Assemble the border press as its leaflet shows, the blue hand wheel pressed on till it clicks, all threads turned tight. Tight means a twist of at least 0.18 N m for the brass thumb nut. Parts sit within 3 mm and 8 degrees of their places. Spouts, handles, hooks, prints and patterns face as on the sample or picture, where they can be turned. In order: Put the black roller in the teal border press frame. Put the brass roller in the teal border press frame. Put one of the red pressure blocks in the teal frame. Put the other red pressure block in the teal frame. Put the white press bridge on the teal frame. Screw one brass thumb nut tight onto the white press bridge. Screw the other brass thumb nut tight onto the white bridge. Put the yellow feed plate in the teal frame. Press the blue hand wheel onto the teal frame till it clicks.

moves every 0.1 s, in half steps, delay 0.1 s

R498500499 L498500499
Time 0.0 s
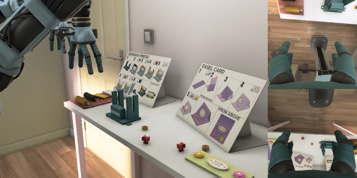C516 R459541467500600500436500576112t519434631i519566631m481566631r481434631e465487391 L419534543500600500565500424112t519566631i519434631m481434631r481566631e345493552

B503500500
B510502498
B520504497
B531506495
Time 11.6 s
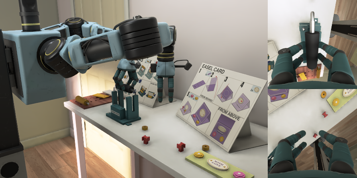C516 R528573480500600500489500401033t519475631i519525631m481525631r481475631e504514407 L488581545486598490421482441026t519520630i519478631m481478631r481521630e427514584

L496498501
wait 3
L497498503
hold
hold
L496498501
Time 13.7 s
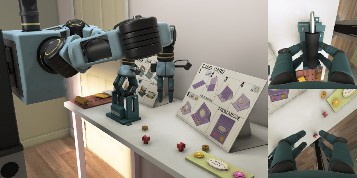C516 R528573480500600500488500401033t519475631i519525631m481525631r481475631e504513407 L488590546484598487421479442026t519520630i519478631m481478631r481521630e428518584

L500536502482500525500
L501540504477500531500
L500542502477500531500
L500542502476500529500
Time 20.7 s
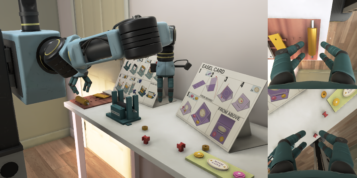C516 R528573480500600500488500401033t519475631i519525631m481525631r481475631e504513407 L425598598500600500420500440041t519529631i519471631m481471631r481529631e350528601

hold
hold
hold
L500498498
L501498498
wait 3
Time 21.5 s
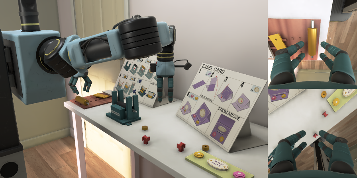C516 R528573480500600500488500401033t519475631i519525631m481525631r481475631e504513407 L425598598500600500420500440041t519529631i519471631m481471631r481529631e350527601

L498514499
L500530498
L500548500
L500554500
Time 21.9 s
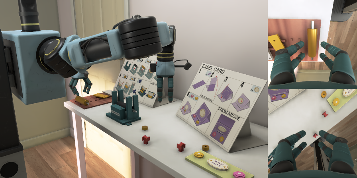C516 R528573480500600500489500401033t519475631i519525631m481525631r481475631e504513407 L425601597500600500420500440041t519529631i519471631m481471631r481529631e351528601

L498550499
L498540499
L498532499
L498526499
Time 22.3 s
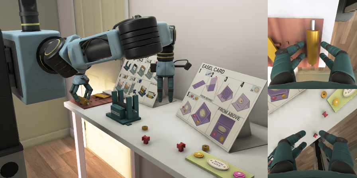C516 R528573480500600500488500401033t519475631i519525631m481525631r481475631e504513407 L425609598500600500420500439041t519529631i519471631m481471631r481529631e353528602

hold
hold
hold
hold
Lt500489500i500511500m500511500r500488500
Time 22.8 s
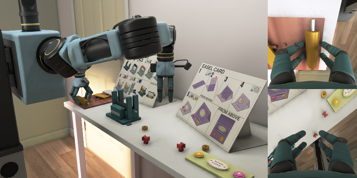C516 R528573480500600500488500401033t519475631i519525631m481525631r481475631e504513407 L425612597500600500420500440041t519529631i519471631m481471631r481529631e354529603

hold
Lt500495500i500505500m500505500r500495500
Lt500493498i500513496m500513496r500488496
Lt500481492i500531486m500531486r500470486
Lt500471484i500544472m500544472r500457472
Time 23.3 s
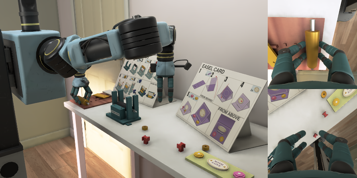C516 R528573480500600500488500401033t519475631i519525631m481525631r481475631e504513407 L425612597500600500420500440029t519523631i519477631m481477631r481523631e354529603

Lt500471485
hold
Lr500459474
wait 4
L500496500
hold
hold
L500496498
hold
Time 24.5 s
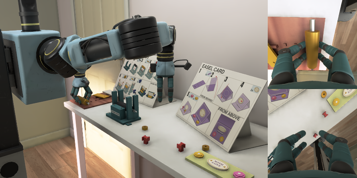C516 R528573480500600500488500401033t519475631i519525631m481525631r481475631e504513407 L425612598500600500420500440026t519521630i519478631m481478631r481521630e354529603

hold
L500480498
L498460499
L498436499
L499418496
L507400494
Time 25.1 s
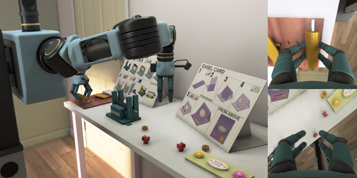C516 R528573480500600500488500401033t519475631i519525631m481525631r481475631e504513407 L425606598500600500420500440026t519521630i519478631m481478631r481521630e351528602

L518392489
L548404480
L582426467t500473487
L609446456
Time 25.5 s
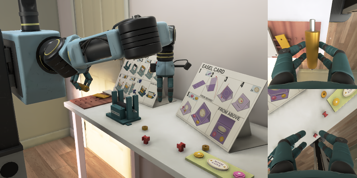C516 R528573480500600500488500401033t519475631i519525631m481525631r481475631e504513407 L430590596501600500420500440026t519521630i519478631m481478631r481521630e356524603

L617458450
L619464447
L618466445
L615464442
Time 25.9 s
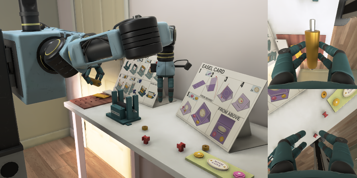C516 R528573480500600500489500401033t519475631i519525631m481525631r481475631e504513407 L447584589499600500420500440026t519521630i519478631m481478631r481521630e373519606

L614462436500502498500e625472479
L605460426e620468468
L596458416
L583454405
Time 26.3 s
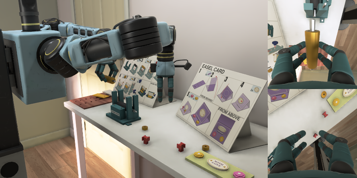C516 R528573480500600500488500401033t519475631i519525631m481525631r481475631e504513407 L466578579499600500420499440026t519521630i519478631m481478631r481521630e394514603

L573452395
L561452390
L554458387
L544480396
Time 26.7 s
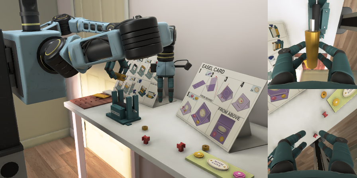C516 R528573480500600500488500401033t519475631i519525631m481525631r481475631e504513407 L479571563499600500420500440026t519521630i519478631m481478631r481521630e410509595

L536508413
L523536443e544512468
L510552473e525518485
L500552494e512518497
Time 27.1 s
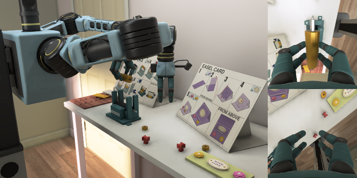C516 R528573480500600500488500401033t519475631i519525631m481525631r481475631e504513407 L487572547499600500420500440026t519521630i519478631m481478631r481521630e422509587

L496544501
L496534501
L496526501
L496516499
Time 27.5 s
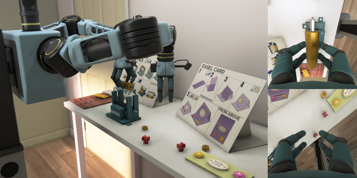C516 R528573480500600500489500401033t519475631i519525631m481525631r481475631e504513407 L487580546500600500420500440026t519521630i519478631m481478631r481521630e423512587

L496506501
hold
hold
hold
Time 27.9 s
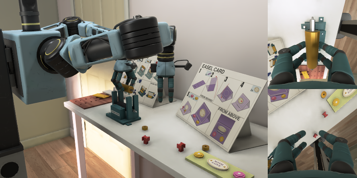C516 R528573480500600500488500401033t519475631i519525631m481525631r481475631e504513407 L487582546500600500420500440026t519521630i519478631m481478631r481521630e423513587

hold
hold
hold
L494498501
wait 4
Lm500543471
hold
hold
L496506501
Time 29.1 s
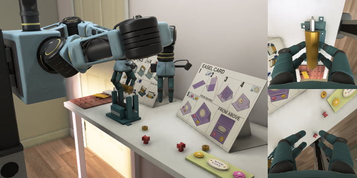C516 R528573480500600500488500401033t519475631i519525631m481525631r481475631e504513407 L487582547500600500420500440026t519521630i519478631m481479631r481521630e423513587

L496516501498502499500
L496526501
L498530500
L498532499
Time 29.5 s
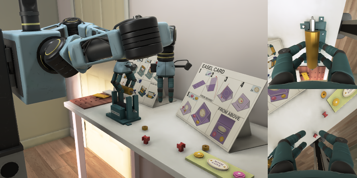C516 R528573480500600500488500401033t519475631i519525631m481525631r481475631e504513407 L487585547500600499419500441026t519521630i519478631m481479631r481521630e423515588

L498534499
L496536499
L496534501
L496528501
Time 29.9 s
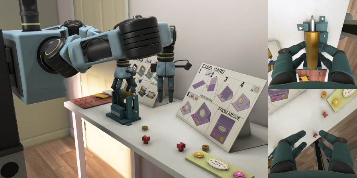C516 R528573480500600500489500401033t519475631i519525631m481525631r481475631e504513407 L487591547500600499419500441026t519521630i519478631m481479631r481521630e424517588

L496522501
L496516501
L496512499
L496508499t500474488i500543471
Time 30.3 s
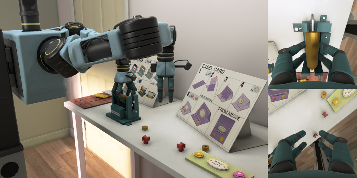C516 R528573480500600500489500401033t519475631i519525631m481525631r481475631e504513407 L487596547500600499419500441026t519521630i519478631m481479631r481521630e425520588

hold
hold
hold
L496498501t500480492i500535481m500534481r500467483
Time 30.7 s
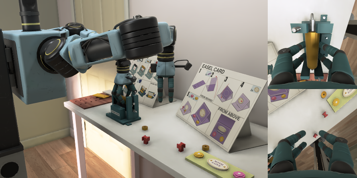C516 R528573480500600500488500401033t519475631i519525631m481525631r481475631e504513407 L487597547500600499419500441026t519521630i519478631m481479630r481521630e425520588

Lt500493498i500513496m500513496r500488496
Lt500501500i500499500m500499500r500501500
Lt500503500i500497500m500497500r500503500
Lt500504500i500496500m500496500r500504500
hold
Lt500501500
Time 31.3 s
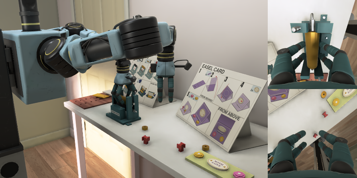C516 R528573480500600500488500401033t519475631i519525631m481525631r481475631e504513407 L487597547500600499419500441034t519525630i519474631m481475631r481525631e425520588

L498500500t500501500i500498500m500498500r500502500
Lt500502501i500498500m500498500r500502500
hold
Lr500502500
Lt500501500m500499500
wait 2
L498482499
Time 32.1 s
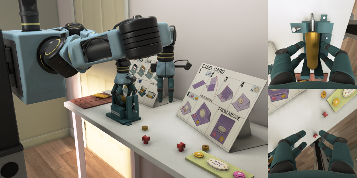C516 R528573480500600500489500401033t519475631i519525631m481525631r481475631e504513407 L487597547500600499419500441040t519528631i519472631m481472631r481529631e425520588

L498462499
L498440500
L496428501500498500500t500506500i500493500m500493500r500506500
L496420501500490500500t500512500i500488500m500488500r500512500e491456496
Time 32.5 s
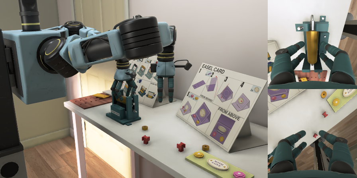C516 R528573480500600500488500401033t519475631i519525631m481525631r481475631e504513407 L487591547501600499419500441041t519529631i519472631m481471631r481529631e424518588

L491418506500478500500e487458499
L470430530500454500500e465460517
L445448559500432502500e437468538
L421466586500414502500
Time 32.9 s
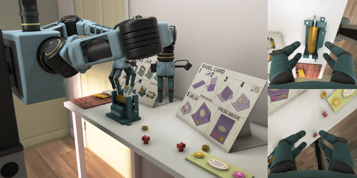C516 R528573480500600500489500401033t519475631i519525631m481525631r481475631e504513407 L485578549501600499430500429063t519540631i519461631m481461631r481540631e421511589

L409476599500406502500
L404480603500402502500
L404484603500402502500
L404484601500402502500e381498536
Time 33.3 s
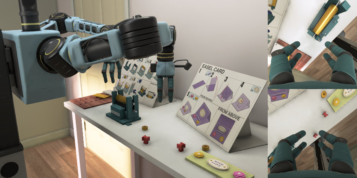C516 R528573480500600500489500401033t519475631i519525631m481525631r481475631e504513407 L469573567501600500483500401064t519540631i519460631m481460631r481540631e399508600

L404484603500402502500e381504528
L404484603500402502500e381508520
L404484603499402502500e384518513
L404484603500402502500e388524506
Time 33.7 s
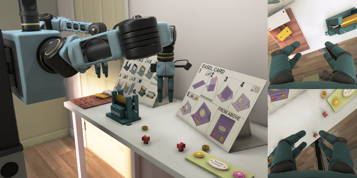C516 R528573480500600500488500401033t519475631i519525631m481525631r481475631e504513407 L453571584501600500538499408064t519540631i519460631m481460631r481540631e379509604

L406486602500402502500e395532500
L412492594501410504500e410534496
L423500581500420502500e426530492
L446516557501438504500e455526495
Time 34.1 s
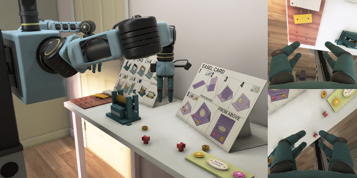C516 R528573480500600500488500401033t519475631i519525631m481525631r481475631e504513407 L439569600501600499580499439064t519540631i519460631m481460631r481540631e362514604

L471526532502454501500
L486524512500474502500
hold
hold
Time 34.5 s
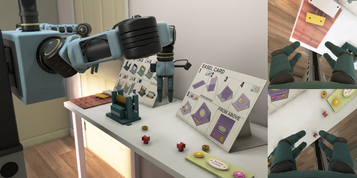C516 R528573480500600500488500401033t519475631i519525631m481525631r481475631e504513407 L435572604500600499590499457064t519540631i519460631m481460631r481540631e358517603

L498500499
hold
hold
hold
hold
L500500498
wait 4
R502498493500504500500
R509498485500508500500e494494491
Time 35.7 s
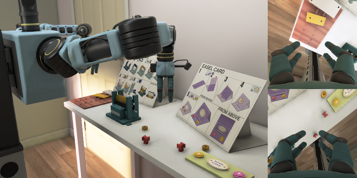C516 R528573480500600500488500401033t519475631i519525631m481525631r481475631e504513407 L435573604500600500590500457064t519540631i519460631m481460631r481540631e359517603

R516498473500516500500e488492484
R521498462500522500500e484494479
R527500452502530500500e479496472
R531502443502536501500e475500467
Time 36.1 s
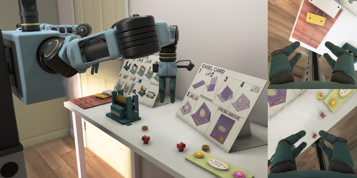C516 R530573477500600500481500402033t519475631i519525631m481525631r481475631e503513405 L435573604500600500590500457064t519540631i519460631m481460631r481540631e359517603

R531504436505540503500e473504466
R529510435505544505500e472510464
R526516438508546506500e472518464
R521522443510546508500e476524469
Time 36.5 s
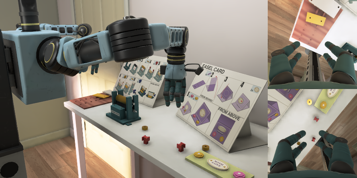C516 R536574466498600504457503410033t519475631i519525631m481525631r481475631e497515397 L435573604500600500590500457064t519540631i519460631m481460631r481540631e359517603

R513528453511544512500e476528469
R508534465514540513500e482534476
R502538477512536516500e487540481
R498540490512532516500e495542489
